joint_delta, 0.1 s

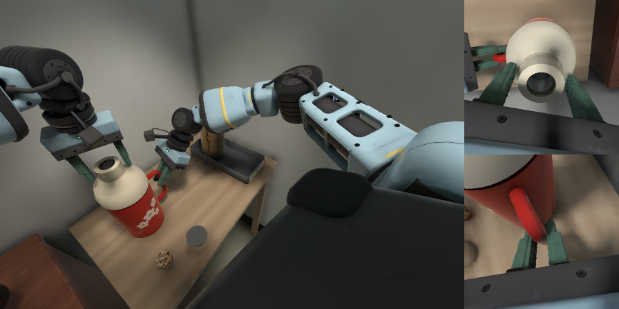R joints -61 145 65 75 141 -48 104, 596 -129 107, 0 65 -76, 100 0 0, 14. L joints 135 -3 -107 59 -66 85 51, 570 -37 256, 0 0 -100, 13 99 0, 66. Torso joints 397. Base. Camera 178 -56 565, 53 -49 -70, -68 -73 0

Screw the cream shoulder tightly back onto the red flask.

R495502498499498504497486 L512496467503532480767500 T503 B500500500
